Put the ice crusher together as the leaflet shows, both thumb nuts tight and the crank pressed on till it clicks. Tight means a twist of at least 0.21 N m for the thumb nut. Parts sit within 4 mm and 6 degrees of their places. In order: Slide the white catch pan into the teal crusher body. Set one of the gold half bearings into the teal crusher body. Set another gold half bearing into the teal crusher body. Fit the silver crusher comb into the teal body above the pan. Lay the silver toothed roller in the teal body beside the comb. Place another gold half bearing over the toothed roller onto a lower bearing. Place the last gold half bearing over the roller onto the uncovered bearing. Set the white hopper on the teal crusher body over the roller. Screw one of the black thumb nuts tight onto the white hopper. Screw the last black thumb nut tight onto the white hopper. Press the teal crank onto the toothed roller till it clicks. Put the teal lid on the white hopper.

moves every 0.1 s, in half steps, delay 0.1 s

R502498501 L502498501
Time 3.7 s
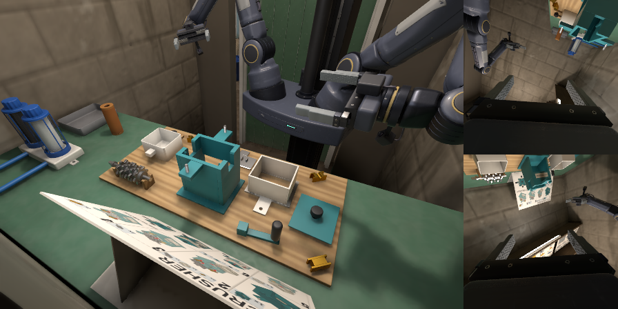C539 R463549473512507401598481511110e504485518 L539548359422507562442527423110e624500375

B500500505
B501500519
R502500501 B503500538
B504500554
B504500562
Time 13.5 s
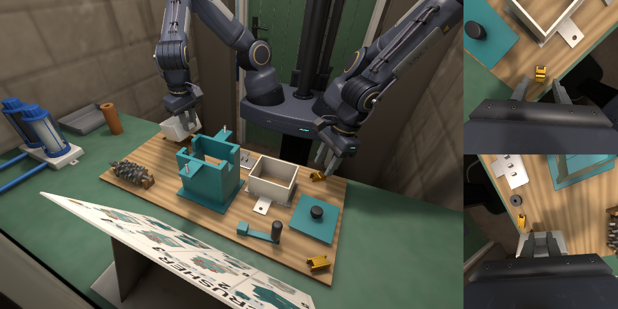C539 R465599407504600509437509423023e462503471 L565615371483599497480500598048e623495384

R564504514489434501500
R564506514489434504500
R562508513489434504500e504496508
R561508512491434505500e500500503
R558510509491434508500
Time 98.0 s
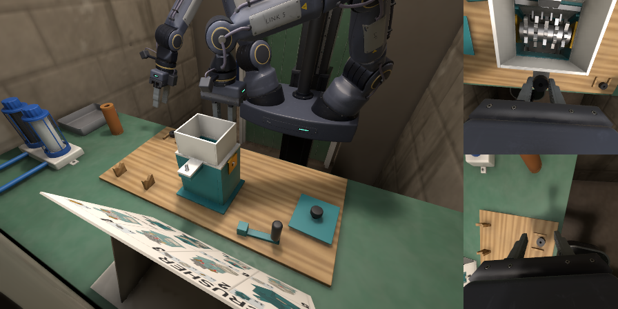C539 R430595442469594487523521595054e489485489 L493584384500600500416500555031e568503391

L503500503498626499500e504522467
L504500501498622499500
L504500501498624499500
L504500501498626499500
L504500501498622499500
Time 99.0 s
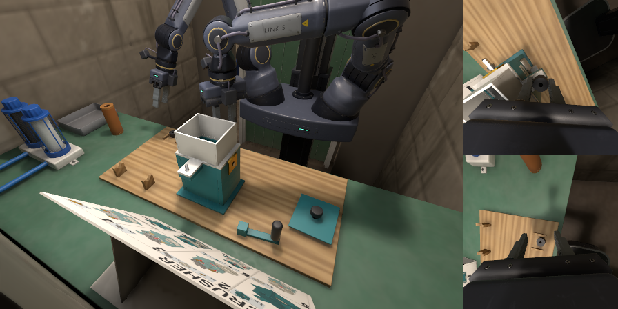C539 R430595442469594487523521595054e489485489 L493584384500600500595500532031e571514377

L504500501498622499500e501526480
L504500501500624500500
L504500501500626500500
L504500501498626499500
L504500501498624499500e498528483
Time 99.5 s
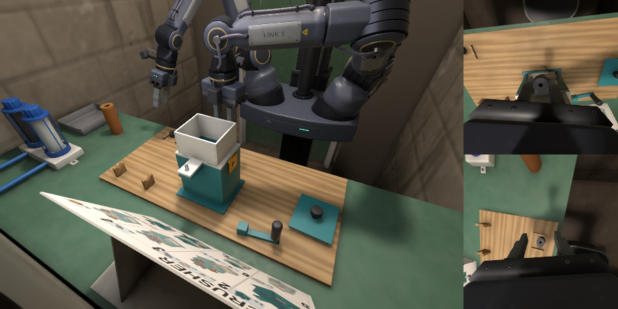C539 R430595442469594487523521595054e489485489 L493585384500600500572500431031e571520372

L504500501498618499500
L504500501498574499500
L504500501500530500500
hold
hold
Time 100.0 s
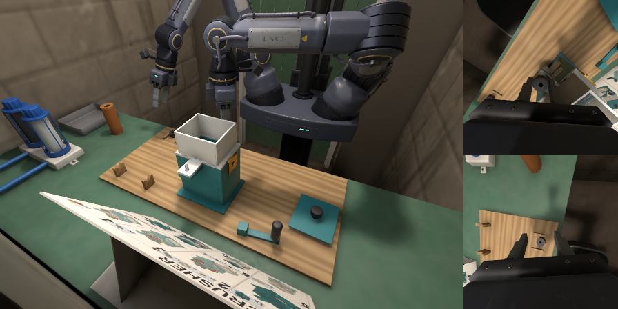C539 R430595443469594487523521595054e489485489 L493585384499600500513500401031e571524369

L503498500500500500500
hold
hold
hold
L503498500500500500500
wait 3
L503498500500500500510
L503498500500500500506
hold
hold
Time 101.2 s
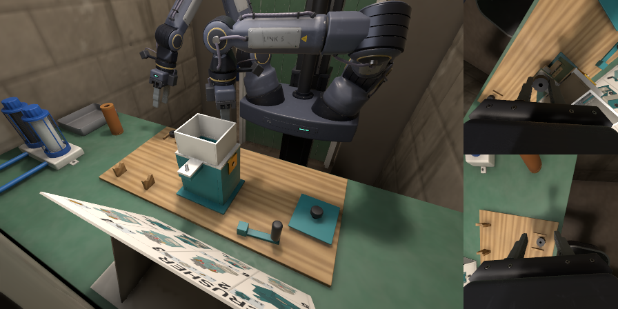C539 R430595443469594487523521595054e489485489 L493585384500600500512500401035e571524369

hold
hold
hold
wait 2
L503500503500468500500
L503500503500420500500
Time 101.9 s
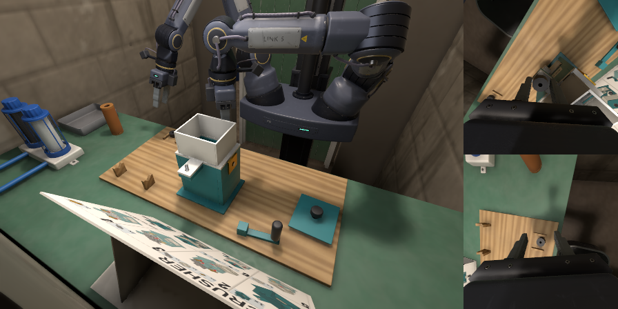C539 R430595442469594487523521595054e489485489 L493584384500600500512500401037e571524369

L503500503499386502500
L503500500499378502500e500480513
L503500500500376500500
L503500500502376501500
L502498501500378500500
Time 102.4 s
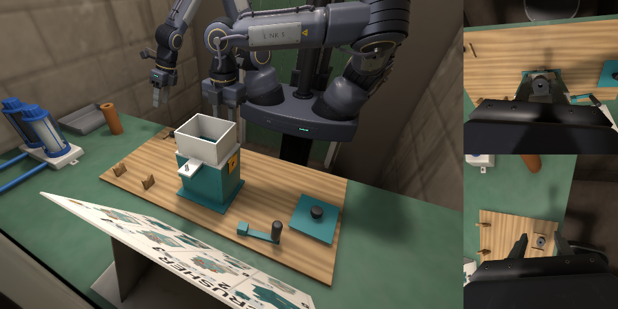C539 R430595442469594487523521595054e489485489 L493585384500600499586500449037e571519373

L502498501500378500500e496482517
L502498501500374500500
L503498500499374502500
L503498500499378502500
L504498501500378503500
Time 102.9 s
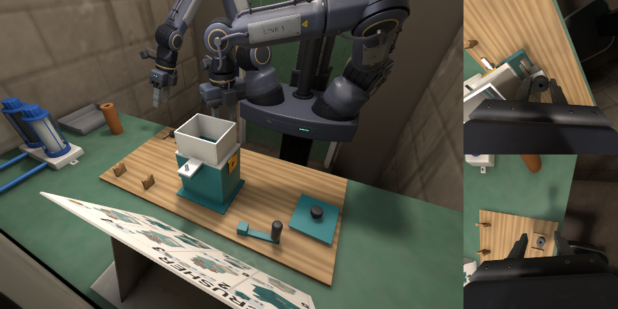C539 R430595442469594487523521595054e489485489 L493585384500600499584500555037e570513378

L504498501502376501500e497482519
L502498501502374501500
L502498501500376500500
L502498501500376500500
L503498500500380500500
